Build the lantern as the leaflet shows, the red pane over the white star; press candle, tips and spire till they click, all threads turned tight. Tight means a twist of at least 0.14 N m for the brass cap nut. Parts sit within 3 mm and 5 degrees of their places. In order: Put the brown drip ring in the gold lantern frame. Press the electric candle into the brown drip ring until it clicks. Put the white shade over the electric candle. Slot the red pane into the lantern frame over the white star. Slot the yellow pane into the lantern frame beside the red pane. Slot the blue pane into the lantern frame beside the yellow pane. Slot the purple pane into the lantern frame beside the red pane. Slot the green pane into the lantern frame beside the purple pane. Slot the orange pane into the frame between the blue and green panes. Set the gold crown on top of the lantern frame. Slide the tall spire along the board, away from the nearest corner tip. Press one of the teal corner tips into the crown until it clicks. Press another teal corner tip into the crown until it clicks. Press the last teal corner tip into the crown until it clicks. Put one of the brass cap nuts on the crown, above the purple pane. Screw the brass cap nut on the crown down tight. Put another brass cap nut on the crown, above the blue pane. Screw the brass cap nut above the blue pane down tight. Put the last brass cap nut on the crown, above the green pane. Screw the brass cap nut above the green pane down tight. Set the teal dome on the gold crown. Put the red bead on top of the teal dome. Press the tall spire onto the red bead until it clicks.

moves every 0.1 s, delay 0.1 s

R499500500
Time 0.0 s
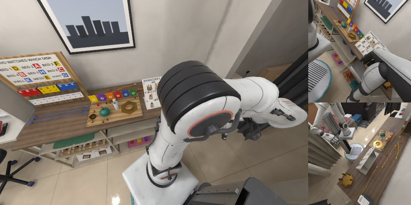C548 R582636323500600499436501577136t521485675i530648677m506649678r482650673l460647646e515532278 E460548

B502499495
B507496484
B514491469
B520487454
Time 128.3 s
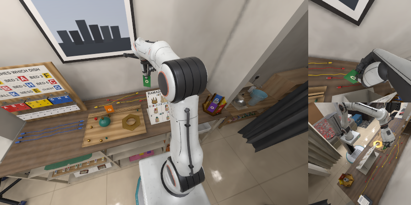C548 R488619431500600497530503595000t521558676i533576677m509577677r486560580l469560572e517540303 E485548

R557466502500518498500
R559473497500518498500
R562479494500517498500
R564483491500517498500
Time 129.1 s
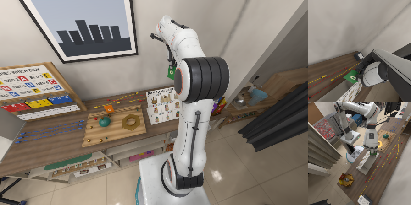C548 R539598427500600498573501568000t521558676i533576677m509577677r486560580l469560572e527538299 E485548

R565491487500517498500
R563495487500517497500
R565502487500517497500
R564509488500517498500
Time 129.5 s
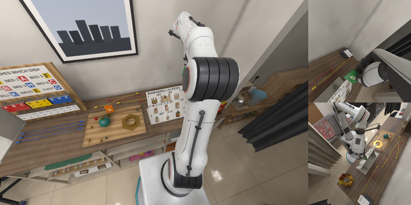C548 R566595422501600499588500548000t521558676i533576677m509577677r486560580l469560572e531538300 E485548

R563517489500518498500
R558524490501518498500
R555532491501518498500
R552538492500517498500
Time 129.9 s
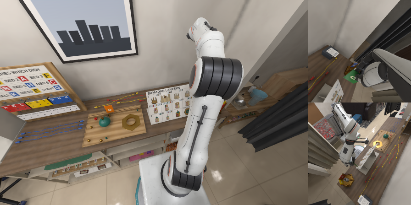C548 R593602418502600499597498524000t521558676i533576677m509577677r486560580l469560572e537540304 E485548

R550543493500517498500
R547544494500516498500
R544544494500515497500
R540543495501515497500
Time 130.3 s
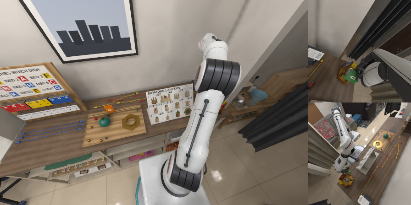C548 R614619415502600499600498499000t521558676i533576677m509577677r486560580l469560572e545547313 E485548

R530538496501511498500
R517530497500506499500
R506519498
R501508499
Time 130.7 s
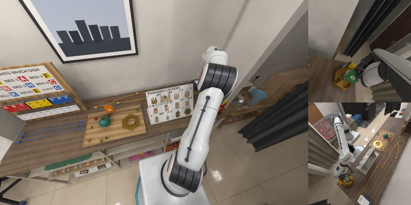C548 R628636413503600499598497483000t521558676i533576677m509577677r486560580l469560572e552554321 E485548

hold
hold
hold
hold
R498499498
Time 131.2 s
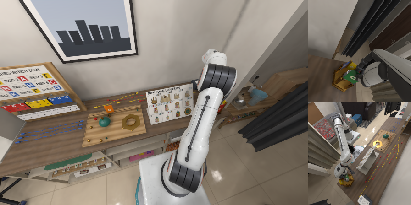C548 R628638413504600499598496482000t521558676i533576677m509577677r486560580l469560572e552554322 E485548

R498498498
R498498498
hold
hold
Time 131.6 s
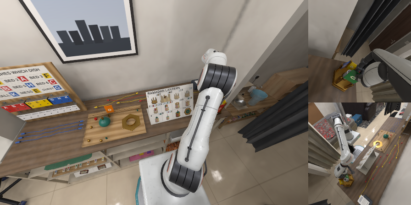C548 R628638413504600499598496482000t521558676i533576677m509577677r486560580l469560572e552554322 E485548

hold
R499506498501501499500
R498513498
R498515499
R499511499t503522492m499489495r500501499
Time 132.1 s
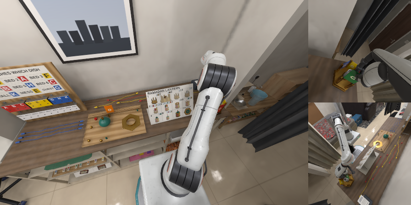C548 R627641413505600499598495481000t521558676i533576677m509577677r486560580l469560572e552554322 E485548

R499506498
hold
hold
R500498499
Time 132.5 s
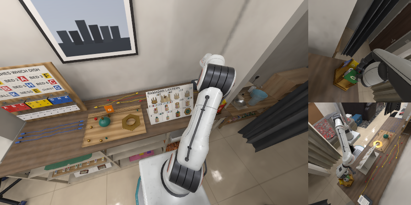C548 R627645413505600499598495481000t521558676i533576677m508576677r486561579l469560572e552555322 E485548

hold
R500504499
R499514499
R499524499
R500529498
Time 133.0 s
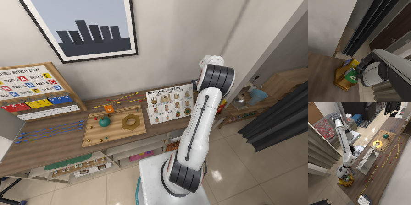C548 R627649413505600499598495481000t521558676i533576677m508576677r486561579l469560572e552556323 E485548

R500530498
R500530498
R500528499
R500522499
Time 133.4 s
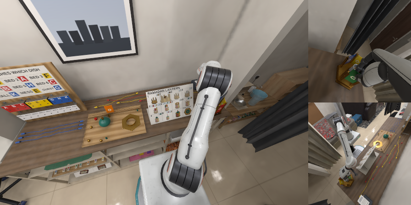C548 R628663413505600499598495482000t521558676i533576677m508576677r486561579l469560572e554559326 E485548

R499517499
R499512498
R500507498t501511496i499494498m500494497
R500502499t500499500i500499500m500499500
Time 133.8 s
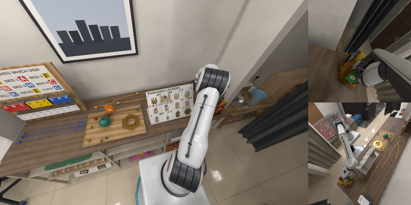C548 R628671413505600499598495481000t521558676i533576677m508576677r486561579l469560572e555562329 E485548

Ri500501500m500501500
Rt500499500i500502500m500502500
Rt500499500i500502500m500503500
Rt500498500i500503500m500503500
Rt500493500i500506500m500506500r500498505l501498505
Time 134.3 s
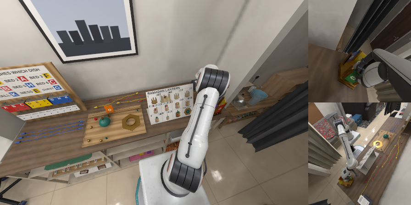C548 R628671413505600499598495482002t521555676i534579678m508579678r486561579l469560572e555562329 E485548

Rl500498504
Rr500496506l501497508
Rr500498507l500499504
Rr500499506
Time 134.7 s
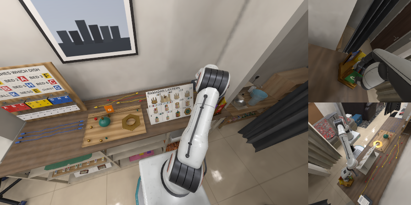C548 R628671413505600499598495482015t521548676i534584678m508585678r486558585l469557577e555562329 E485548

Rm501500500r500501505l501500502
R499494499r500500503l501500502
R499486499r500500503l500500502
R499477499l500500503
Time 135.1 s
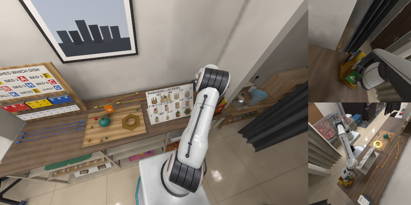C548 R628670413505600499598495481015t521548676i534585678m509585678r486557592l470556581e555562329 E485548

R500471498
R500471499
R500476499l501499501
R499486499
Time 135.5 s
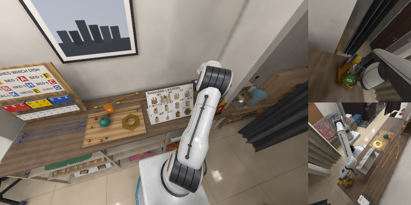C548 R628659413505600500598495482015t521548676i534585678m509585678r486557594l469556584e553558326 E485548

R499494499
hold
hold
hold
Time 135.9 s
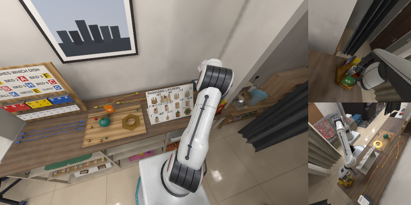C548 R628656413505600499598495481015t521548676i534585678m509585678r486557594l470555585e553558325 E485548

R487493497500497500500t500497500i500504500m500504500
R472485496500493500500
R456476496500489500500
R446473495499487501500
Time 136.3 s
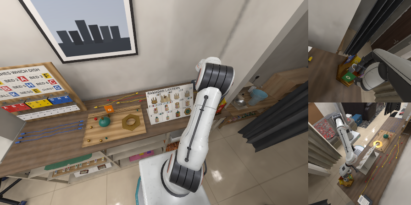C548 R619652412505600500599495489021t521546676i534588678m509588678r486557594l470555585e550554322 E485548

R442471494499486501500
R440470495499485501500
R440470495499485501500
R440471494499485502500
